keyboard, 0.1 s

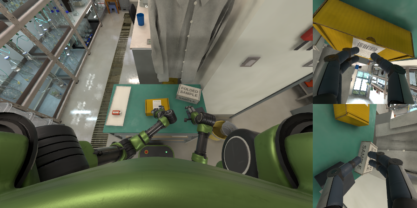R 245 752 328, -21 57 79, -16 -82 55, 16, tips 0 -17 146, 12 15 146, -12 16 147. L 10 830 376, -7 72 69, -95 16 -26, 26, tips 0 22 146, 12 -21 147, -12 -21 146. Base. Head 0 63. Camera 931, 0 89 45, 100 0 0

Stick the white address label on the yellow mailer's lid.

R> s1 x1 L> f3 s1
